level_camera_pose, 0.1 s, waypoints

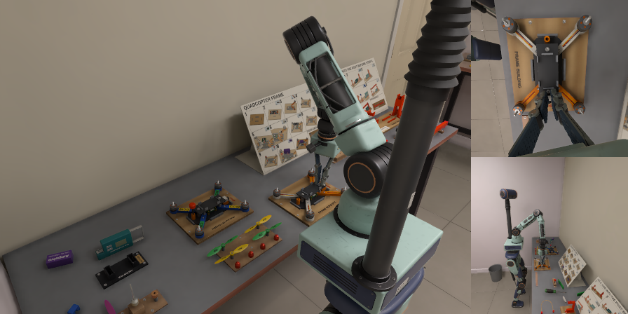R 311 768 1071, 0 100 0, -81 0 59, 9. Base. Camera 833, -1 53 85, 100 1 0
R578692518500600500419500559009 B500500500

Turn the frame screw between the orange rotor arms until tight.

R578692517500600500453500588007
